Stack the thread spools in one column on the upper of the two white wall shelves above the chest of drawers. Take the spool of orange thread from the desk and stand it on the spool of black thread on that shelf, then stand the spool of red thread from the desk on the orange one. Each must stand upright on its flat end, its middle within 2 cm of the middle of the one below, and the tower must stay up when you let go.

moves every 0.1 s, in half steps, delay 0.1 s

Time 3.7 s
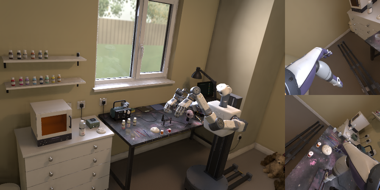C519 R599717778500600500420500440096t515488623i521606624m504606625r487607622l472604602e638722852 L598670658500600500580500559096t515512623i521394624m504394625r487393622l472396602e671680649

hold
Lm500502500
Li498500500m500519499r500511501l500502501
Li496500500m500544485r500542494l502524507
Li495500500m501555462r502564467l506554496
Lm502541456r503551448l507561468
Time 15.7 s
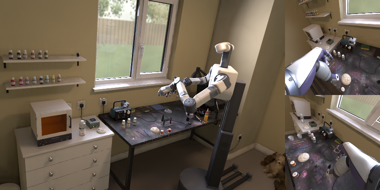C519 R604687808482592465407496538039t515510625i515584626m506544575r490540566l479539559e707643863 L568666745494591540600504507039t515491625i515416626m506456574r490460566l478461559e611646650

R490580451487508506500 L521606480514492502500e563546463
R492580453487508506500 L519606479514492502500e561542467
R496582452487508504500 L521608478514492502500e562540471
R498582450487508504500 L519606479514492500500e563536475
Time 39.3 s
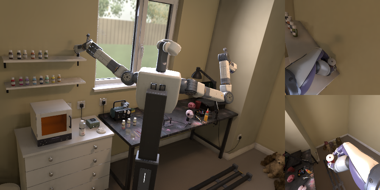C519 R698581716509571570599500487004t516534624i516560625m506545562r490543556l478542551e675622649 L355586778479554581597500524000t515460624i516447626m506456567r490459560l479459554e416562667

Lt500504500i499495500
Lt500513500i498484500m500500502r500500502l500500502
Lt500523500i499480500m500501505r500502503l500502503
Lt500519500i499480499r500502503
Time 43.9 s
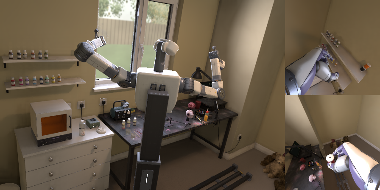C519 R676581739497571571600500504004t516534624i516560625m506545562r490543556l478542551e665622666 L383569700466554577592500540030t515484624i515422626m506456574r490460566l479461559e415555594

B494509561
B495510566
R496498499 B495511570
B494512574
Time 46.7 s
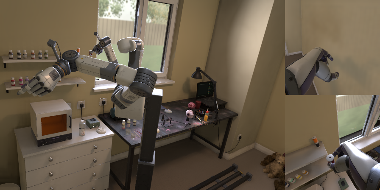C519 R392581739429571506508499600004t516534624i516560625m506545562r490543556l478542551e463622721 L398569443420554475471500596030t515484624i515422626m506456574r490460566l479461559e508555464

B502502515
B501501509
hold
hold
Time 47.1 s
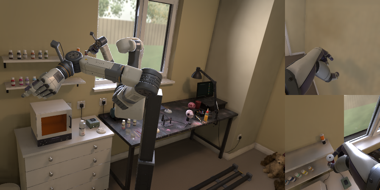C519 R385581734429571503504500600004t516534624i516560625m506545562r490543556l478542551e455622717 L403569439421554472467500594030t515484624i515422626m506456574r490460566l479461559e513555463

hold
hold
hold
hold
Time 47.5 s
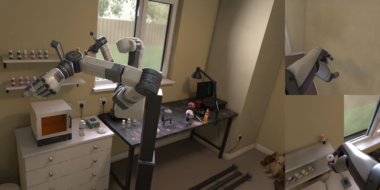C519 R386581734429571503504500600004t516534624i516560625m506545562r490543556l478542551e455622718 L403569439421554472467500594030t515484624i515422626m506456574r490460566l479461559e513555463

hold
R494484515500502500500t502512497
R486468537500504500500
R478452562500508500500
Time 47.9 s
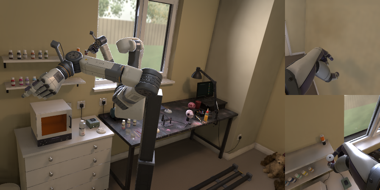C519 R385579736429571503504500600004t516534624i516560625m506545562r490543556l478542551e455621718 L403569439421554472467500594030t515484624i515422626m506456574r490460566l479461559e513555463

R469444580500512500500
R465446593500514500500
R461458596500514502500
R466474587502512502500
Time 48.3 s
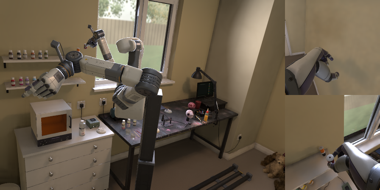C519 R378568754430571508512501599004t516534625i516560625m506545562r490543556l478542551e449609717 L403569439421554472467500594030t515484624i515422626m506456574r490460566l479461559e513555463

R472488574502512502500
R477498557502510502500
R483504541502508502500
R491504522
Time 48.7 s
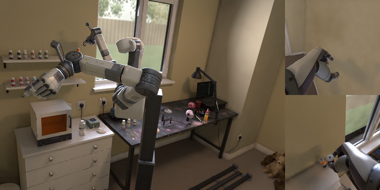C519 R373566767431571513519500598004t516534625i516560625m506545562r490543556l478542551e444601714 L403569439421554472467500594030t515484624i515422626m506456574r490460566l479461559e513555463

hold
R500500500500500500500
hold
hold
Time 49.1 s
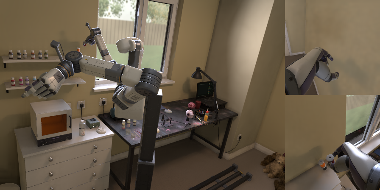C519 R372567770431571515521500598004t516534625i516560625m506545562r490543556l478542551e443600714 L403569439421554472467500594030t515484624i515422626m506456574r490460566l479461559e513555463

R482500503
R465502508
R449504511
R445506511
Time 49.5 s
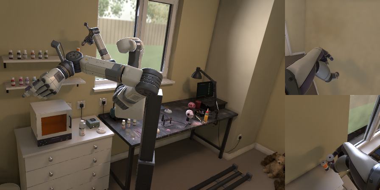C519 R368567771431571514520500598004t516534625i516560625m506545562r490543556l478542551e441599713 L403569439421554472467500594030t515484624i515422626m506456574r490460566l479461559e513555463

R449512509
R461516509
R477518508
R488516504
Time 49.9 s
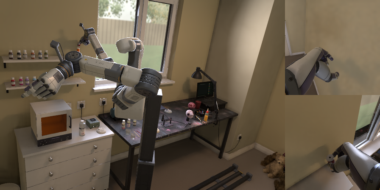C519 R358569773431571514520500598004t516534625i516560625m506545562r490543556l478542551e436594708 L403569439421554472467500594030t515484624i515422626m506456574r490460566l479461559e513555463

hold
R500504500
R500500500
hold
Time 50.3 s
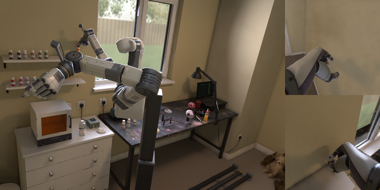C519 R357571774431571514520500598004t516534625i516560625m506545562r490543556l478542551e435595708 L403569439421554472467500594030t515484624i515422626m506456574r490460566l479461559e513555463

hold
R500502500
R500504500
R500506500
R500504500
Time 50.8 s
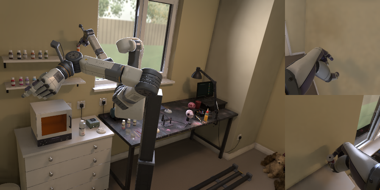C519 R357572774431571515520500598004t516534625i516560625m506545562r490543556l478542551e435596708 L403569439421554472467500594030t515484624i515422626m506456574r490460566l479461559e513555463

R500504500
R500504500
R500504500
R500506500
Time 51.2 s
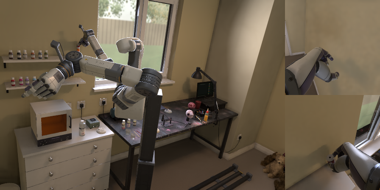C519 R357573774431571515520500598004t516534625i516560625m506545562r490543556l478542551e436597708 L403569439421554472467500594030t515484624i515422626m506456574r490460566l479461559e513555463

R500506500
R500506500
R500500502
hold
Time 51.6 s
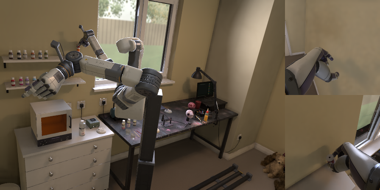C519 R357573773431570515520500598004t517534625i516560625m506545562r490543556l478542551e436598709 L403569439421554472467500594030t515484624i515422626m506456574r490460566l479461559e513555463

hold
hold
hold
hold
Rt500506498i500494498
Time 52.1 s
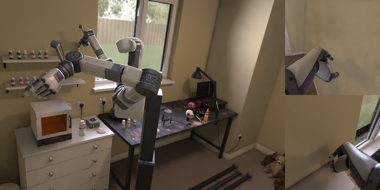C519 R357573774431571515520500598004t517534625i516560625m506545562r490543556l478542551e436597709 L403569439421554472467500594030t515484624i515422626m506456574r490460566l479461559e513555463

Rt501500500i500499500
Rt500498500i500502500
Rt500496500i500504500
Rt500489500i500511500m500500502r500499502l500499501
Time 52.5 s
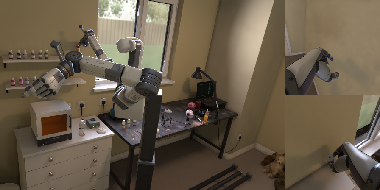C519 R357573774431571515520500598006t517532625i516561626m506545562r490543556l478542551e436597709 L403569439421554472467500594030t515484624i515422626m506456574r490460566l479461559e513555463

Rt499485500i500515500m500497504r500498506l501498505
Rt499489500i500511500m500499506r500499504l500499503
Ri499505500m500500506r500497504l501498506
Rm500500506r500499505
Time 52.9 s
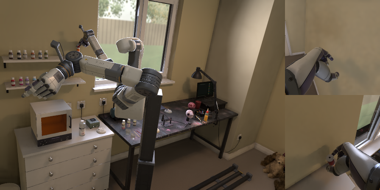C519 R357573774431571515520500598025t516519625i516575625m507543566r490541560l478540554e436597709 L403569439421554472467500594030t515484624i515422626m506456574r490460566l479461559e513555463

Rm500500506
R508498497r500501503l500500502
R521494494r500500502
R538488488502500502500
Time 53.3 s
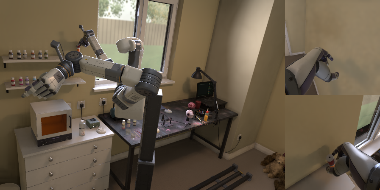C519 R357573773431571515520500598028t515517625i515576625m507544574r490540565l479539559e436597709 L403569439421554472467500594030t515484624i515422626m506456574r490460566l479461559e513555463

R553482479505498503500
R565480463507498507500
R574476445510496511500
R573476427514494514500
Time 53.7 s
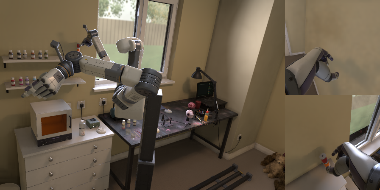C519 R366570770429569516520498598028t515517625i515576626m507544574r490540566l478539559e442604713 L403569439421554472467500594030t515484624i515422626m506456574r490460566l479461559e513555463

R569476414519492515500
R553480418517492515500e548538518
R537486433514492514500e539526514
R521492458510494509500
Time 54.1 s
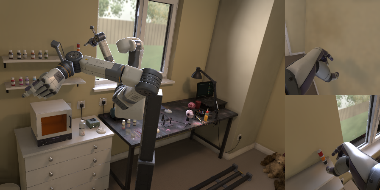C519 R381564753421557521517487598028t515517625i515576626m507544574r490540566l478539559e454614718 L403569439421554472467500594030t515484624i515422626m506456574r490460566l479461559e513555463

R507498483
R500500498
hold
hold
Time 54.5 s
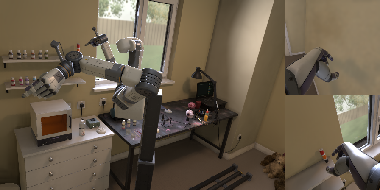C519 R384563747418553522515483597028t515517625i515576626m507544574r490540566l478539559e456617719 L403569439421554472467500594030t515484624i515422626m506456574r490460566l479461559e513555463

hold
hold
hold
hold
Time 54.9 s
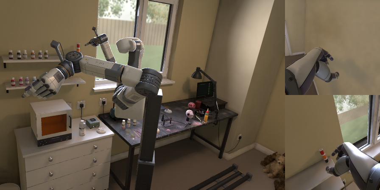C519 R384563747418554522515483597028t515517625i515576626m507544574r490540566l478539559e456617719 L403569439421554472467500594030t515484624i515422626m506456574r490460566l479461559e513555463

hold
hold
hold
hold
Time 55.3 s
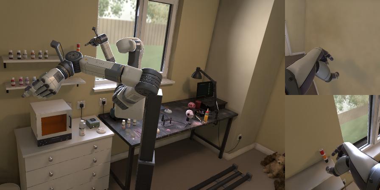C519 R384563747418554522515483597028t515517625i515576626m507544574r490540566l478539559e456617719 L403569439421554472467500594030t515484624i515422626m506456574r490460566l479461559e513555463

hold
hold
hold
hold
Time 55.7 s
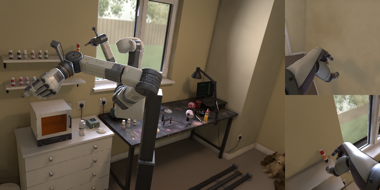C519 R384563747418554522515483597028t515517625i515576626m507544574r490540566l478539559e456617719 L403569439421554472467500594030t515484624i515422626m506456574r490460566l479461559e513555463

done
